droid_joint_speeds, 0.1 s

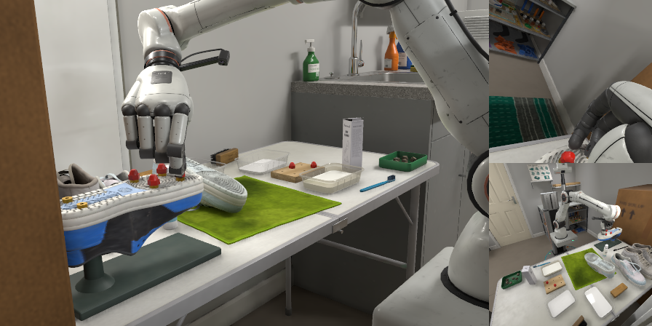R joints -17 26 79 -4 121 -163, 498 275 857, -9 8 -99, -72 68 12, 9, tips 24 45 155, 25 88 157, 9 62 105, -14 57 94, -30 55 85. Torso joints 282. Base. Camera -112 767 1072, 66 -71 -24, -74 -67 -3

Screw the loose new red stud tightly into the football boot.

[0.00, 0.00, 0.00, 0.00, 0.00, 0.00, 0.98, 0.000, 0.040, 0.000, 0.013, -0.056, -0.008, 0.000, 0.000, 0.000, 0.000, 0.000, 0.000, 0.000, 0.000, 0.000, 0.000, 0.000, 0.000, 0.00]
